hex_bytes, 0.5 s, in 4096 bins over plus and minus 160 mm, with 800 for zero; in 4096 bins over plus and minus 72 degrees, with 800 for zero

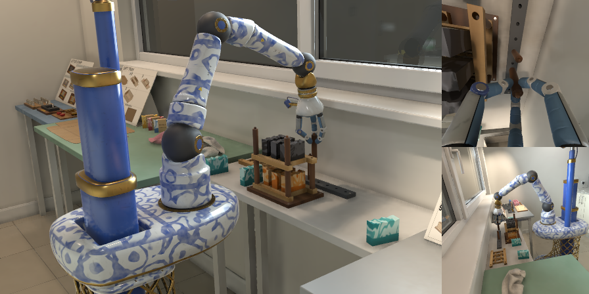R 279 461 1663, 13 99 8, 97 -15 21, 11, tips 0 -12 145, 12 7 145, -12 7 146. Base. Camera 627, -1 27 96, 100 5 0

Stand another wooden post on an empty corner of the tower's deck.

9F45FF2D1800800800E12800800800800800800800800800800800800
